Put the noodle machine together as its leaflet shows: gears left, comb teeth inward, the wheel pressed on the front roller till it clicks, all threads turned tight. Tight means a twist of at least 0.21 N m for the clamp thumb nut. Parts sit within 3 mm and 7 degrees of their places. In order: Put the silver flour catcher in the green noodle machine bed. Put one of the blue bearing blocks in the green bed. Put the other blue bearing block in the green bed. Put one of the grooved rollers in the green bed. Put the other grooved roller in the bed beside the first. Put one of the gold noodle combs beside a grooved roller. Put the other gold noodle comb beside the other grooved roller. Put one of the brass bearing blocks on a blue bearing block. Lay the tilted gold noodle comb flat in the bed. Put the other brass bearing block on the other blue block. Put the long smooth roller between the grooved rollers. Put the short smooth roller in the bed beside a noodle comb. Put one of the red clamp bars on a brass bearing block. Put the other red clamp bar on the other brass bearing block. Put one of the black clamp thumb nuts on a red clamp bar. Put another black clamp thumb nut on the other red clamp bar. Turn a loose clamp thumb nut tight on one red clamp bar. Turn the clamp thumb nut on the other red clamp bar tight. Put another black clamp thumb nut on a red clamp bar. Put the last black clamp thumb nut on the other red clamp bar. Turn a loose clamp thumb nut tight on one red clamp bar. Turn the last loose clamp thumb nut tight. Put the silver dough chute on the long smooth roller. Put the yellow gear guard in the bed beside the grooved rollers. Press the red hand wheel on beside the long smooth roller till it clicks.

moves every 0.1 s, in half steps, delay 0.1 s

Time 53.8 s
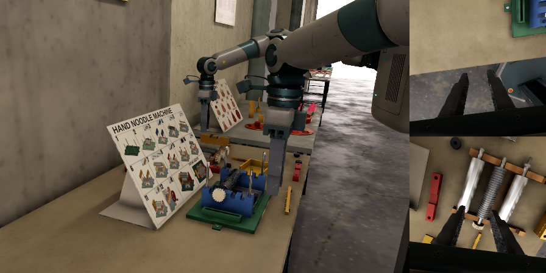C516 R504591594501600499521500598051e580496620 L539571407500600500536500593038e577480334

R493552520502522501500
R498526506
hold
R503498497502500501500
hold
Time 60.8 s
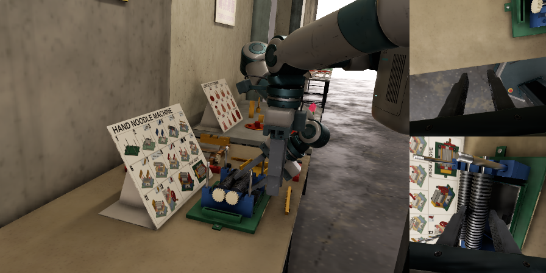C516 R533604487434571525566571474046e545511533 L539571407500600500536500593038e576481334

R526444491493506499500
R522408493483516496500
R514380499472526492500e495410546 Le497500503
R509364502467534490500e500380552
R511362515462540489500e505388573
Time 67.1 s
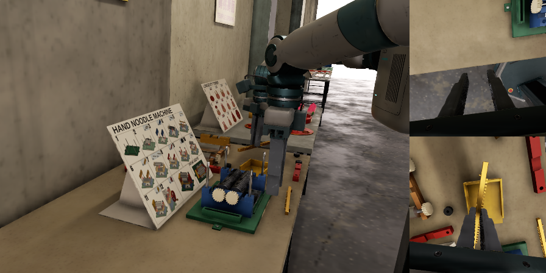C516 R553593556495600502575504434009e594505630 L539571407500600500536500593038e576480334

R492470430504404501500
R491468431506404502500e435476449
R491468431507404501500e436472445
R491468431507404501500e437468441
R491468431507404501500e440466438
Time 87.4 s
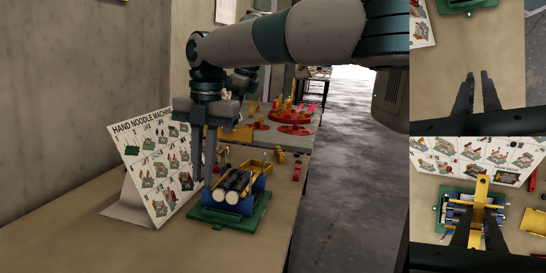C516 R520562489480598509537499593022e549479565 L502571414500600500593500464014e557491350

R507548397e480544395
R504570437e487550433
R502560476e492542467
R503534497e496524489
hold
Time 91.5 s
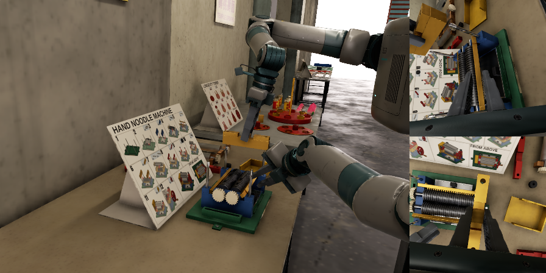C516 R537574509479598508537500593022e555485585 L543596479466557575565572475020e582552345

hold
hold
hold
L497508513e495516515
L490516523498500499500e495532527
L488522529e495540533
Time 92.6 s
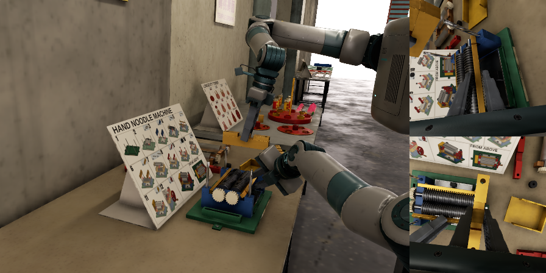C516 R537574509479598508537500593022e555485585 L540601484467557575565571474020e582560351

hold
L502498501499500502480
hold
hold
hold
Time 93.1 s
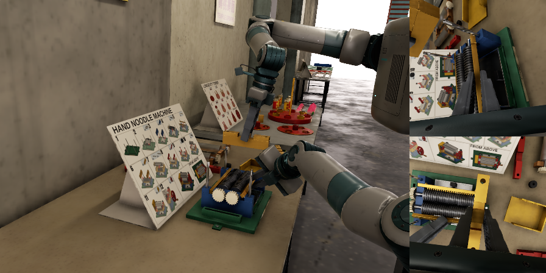C516 R537574509479598508537500593022e555485585 L540601484466558574565571474011e582561351

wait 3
L503496500e502502501
L503492500e504506501
L503488500e506508502
L504486501502502501500e509510502
L504488501505502510500e528524501
L503492503509500521500e555542500
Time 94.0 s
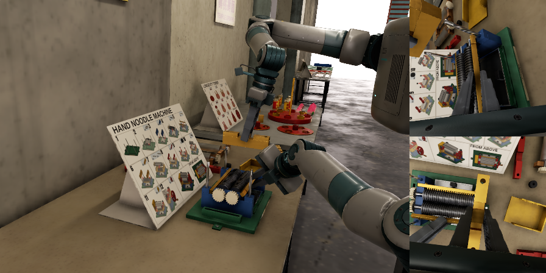C516 R537574509480598508537500593022e555485585 L540600484467558574565571474011e583562351

L503494503512500532500e581558501
L504496501517500538500
L504498501519500543500e613570507
L504498501517498544500e626578519
L504498501517498544500
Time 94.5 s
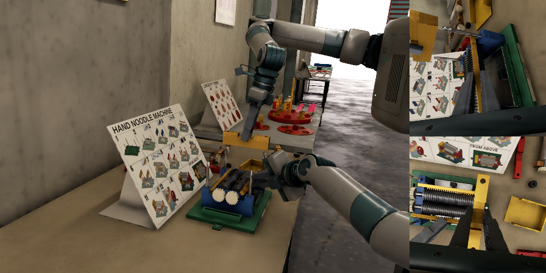C516 R537574509479598508537500593022e555485585 L540599484457542580548586481011e599573351

L503498500516498546500
L503500500517498544500
L503500500516498540500
L503498500514498530500
L503498500509498521500
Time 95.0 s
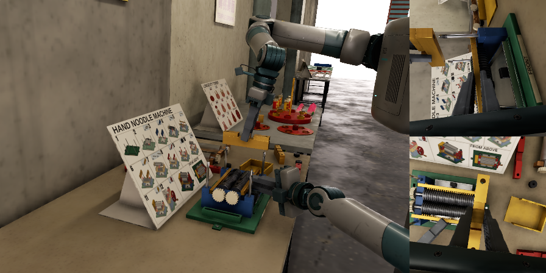C516 R537574509479598508537500593022e555485585 L541600485447516583517598493011e623586357

hold
hold
L503496500500500503500
hold
hold
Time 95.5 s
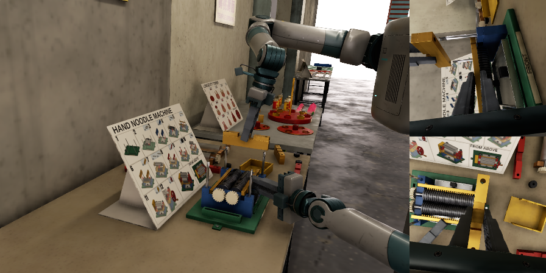C516 R537574509479598508537500593022e555485585 L541600484445507583508600496011e627588359

L502498501
L500500500
L502502501
L502506501
L503508500
L503508500
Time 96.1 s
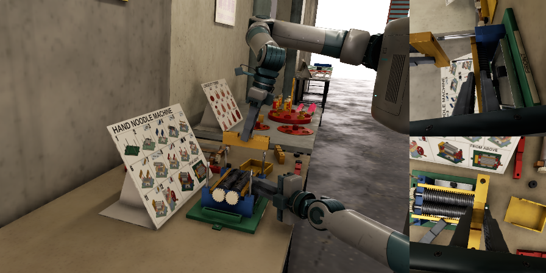C516 R537574509479598508537500593022e555485585 L540601484445507583508600496011e627588359

L503512500
L503514500
L503514500
L503514500
hold
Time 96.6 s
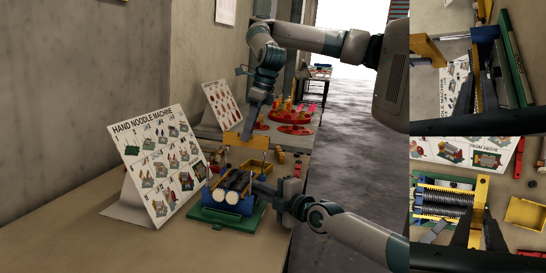C516 R537574509479598508537500593022e555485585 L541603484445507583508600496011e627588359

L503500500500500500500
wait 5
L501498498
hold
hold
L501498498500500500510
L501498498500500500508
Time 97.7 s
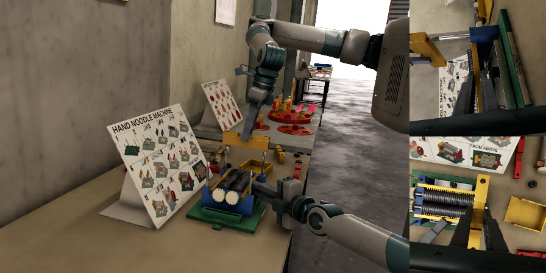C516 R537574510479598508537500593022e555485585 L541603484445507583508600497014e627588360

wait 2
L504498501
hold
L508498494
L517496480
L522490466495500490500
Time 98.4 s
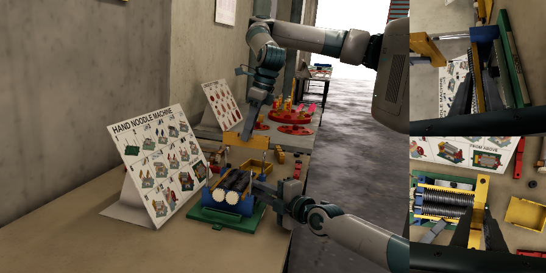C516 R537574509479598508537500593022e555485585 L541603483445507583508600497019e627588359

L521480460490500475500e511470459
L518468460483500456500e502474467
L517458468477502444500e470472471
L516452469474502435500e422460467
L512448455468498430500e384442460
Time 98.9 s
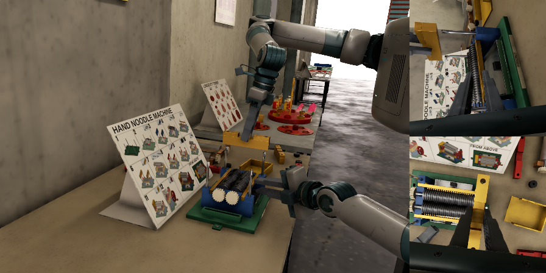C516 R537574509479598508537500593022e555485585 L545598475450530581534593487019e629583352

L511444435464496429500e361420456
L509444404462492440500e372390440
L504448379460490455500e403374429
L497452363459488468500e434368427
L488452358458488472500
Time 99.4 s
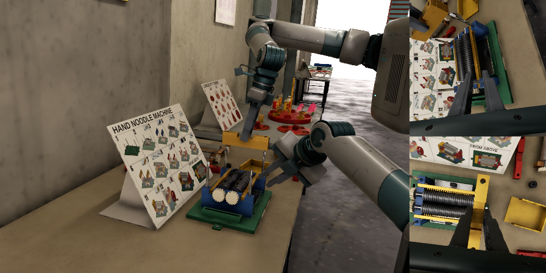C516 R536574509480598508537500593022e555485585 L546587457468569566571563468019e605564341

L467454363455488472500
L441454375454486471500
L414458391452486469500
L397458408451486468500
L386458418450486470500
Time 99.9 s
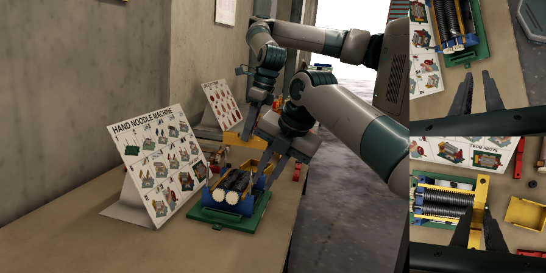C516 R537574509479598508537500593022e555485585 L535578429481591536585534460019e591544334

L385456425451486471500
L397458432456486475500e382442573
L414462444462488480500e405426555
L445474463474492488500e439436531
L472486481e467466519
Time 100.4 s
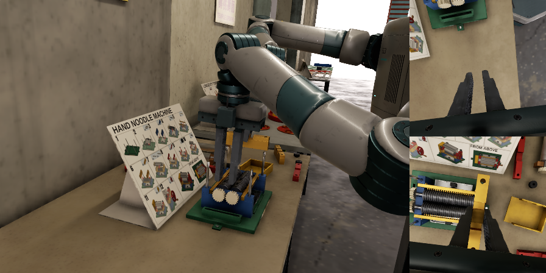C516 R536574509479598508537500593022e555485585 L513570414499600504592502462019e565534349

hold
hold
hold
L500496503
hold
L500496503
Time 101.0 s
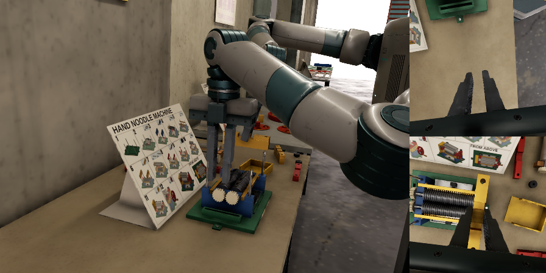C516 R537574509479598508537500593022e555485585 L510570413500600500593500463019e562530350

L499496504
hold
hold
hold
R504500501
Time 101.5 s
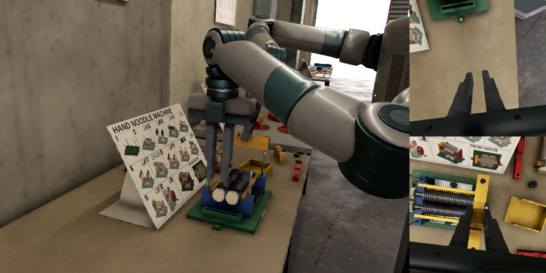C516 R537574509479598508537500593022e555485585 L510569413500600500593500463019e561530351

R504510501
R504522501
R503532500
R504556501
R504576501
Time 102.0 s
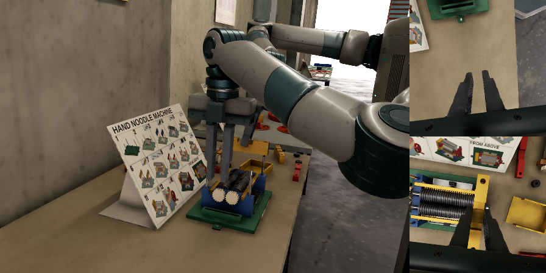C516 R537580509479598508537500593022e555488585 L510569413500600500593500463019e561530351

R504576501
R502560501
R504540501
R504528501
R504514501
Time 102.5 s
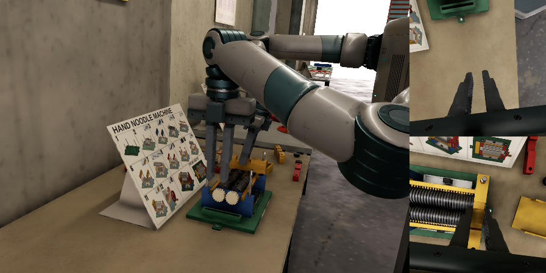C516 R537595509479598508537500593022e553499584 L510569413500600500593500463019e561530351

hold
hold
hold
R502492501
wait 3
R504498501500500500522
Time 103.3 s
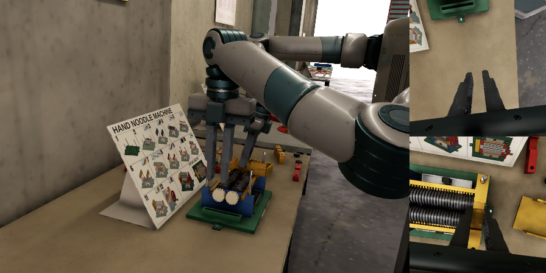C516 R537596509479598508537500593022e553501583 L510569413500600500593500463019e561530351

hold
hold
hold
R503490503
R507464501499504502500
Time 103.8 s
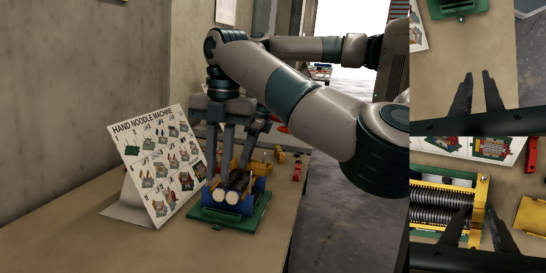C516 R537596509479597508537500593044e553501583 L510569413500600500593500463019e561530351

R516438509497512500500
R531422535491530498500
R545432568488542495500
R557466602488548495500
R567500621490548494500e580508625
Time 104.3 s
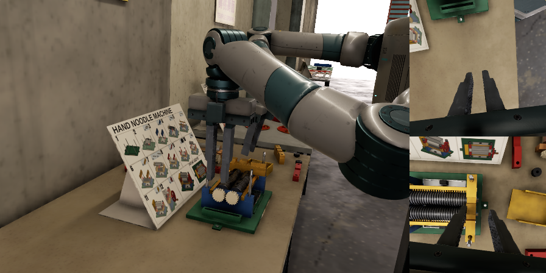C516 R541585514481598507550503587044e557495591 L510569413500600501593500463019e561530351

R573520629490546494500e594516626
R573524629491546495500
R575526631491544495500
R575526631492544493500
R575526631492544493500
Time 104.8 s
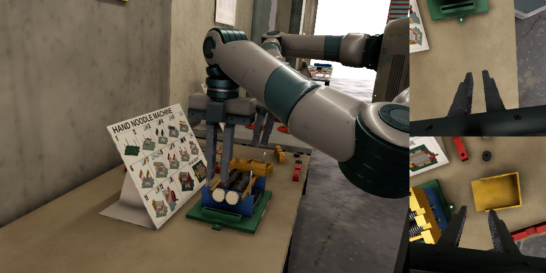C516 R555587541487599505577507564044e579498618 L510569413500600501593500463019e561530351

R575524631494546492500e653518595
R573524629495546493500e661510586 L503498500
R573526629495546493500e667506573
R575526628495544493500
R575526628495544493500
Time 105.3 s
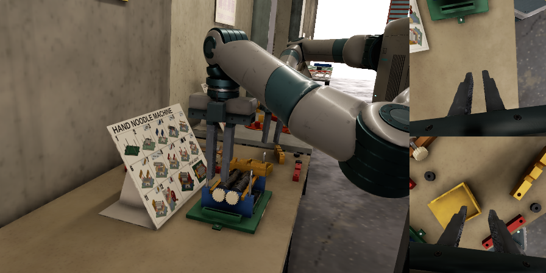C516 R571593570493600502594506534044e614502640 L510569413500600500593500463019e561530351

R573524629497546492500
R569522623498544493500
R560520605498538493500
R547514577498528496500
R527508545
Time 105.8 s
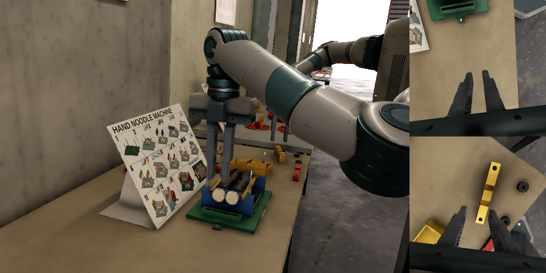C516 R587599597499600500600501501044e650504647 L510569413500600500593500463019e561530351

hold
hold
hold
hold
hold
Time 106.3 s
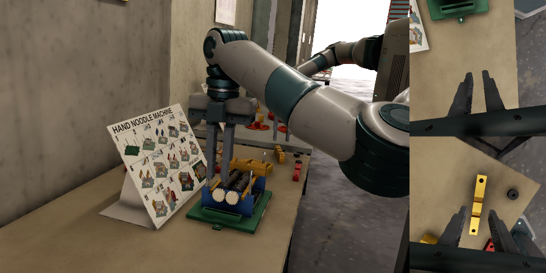C516 R590600602500600500600500494044e657504647 L510569413500600500593500463019e561530351

hold
R501498496
hold
R501498496
hold
hold
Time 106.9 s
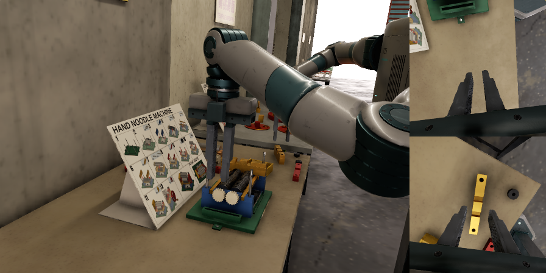C516 R590600602500600500600500495044e657504647 L510569413500600500593500463019e561530351

R501528498
R501560498
R501584498
R500584500
R501556498
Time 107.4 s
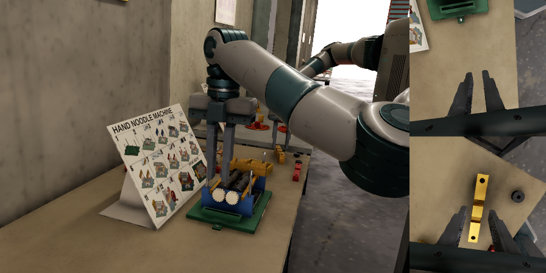C516 R590610602500600500600500495044e653505647 L510569413500600500593500463019e561530351

R501528498
R501506498502500501500
R503498500
hold
R501498498500500500460
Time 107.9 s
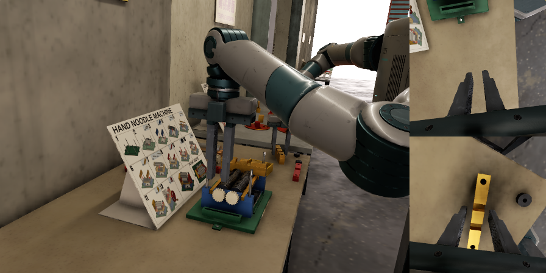C516 R590616602500600500600500495044e649507647 L510569413500600500593500463019e561530351

R501498498500500500460
R501498498500500500477
hold
R501492498
R501466498500496500500
R500432497500492500500
R493388486500482500500
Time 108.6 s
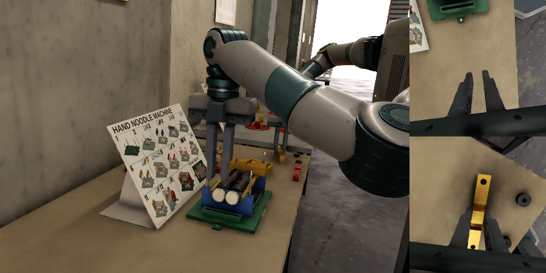C516 R590615602501600500600499495022e649507647 L510569414500600500593500463019e561530351

R486358470502474501500
R473358442500466503500
R458374414500464503500e422474499
R445408389500464500500e366472490 Le499496502
R435434373500466500500e330466477
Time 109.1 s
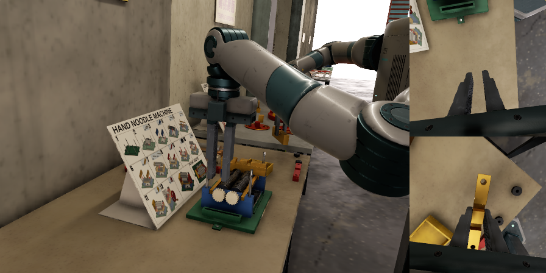C516 R586590594500600500599500514022e649503647 L510569413500600500593500463019e561530351

R435456364500468500500e314470464
R433462360500468500500e309470446
R434464359500470500500e312472430 Le499500502
R434466359499470502500e319474415 Le497500503
R431468359499470502500e333472406
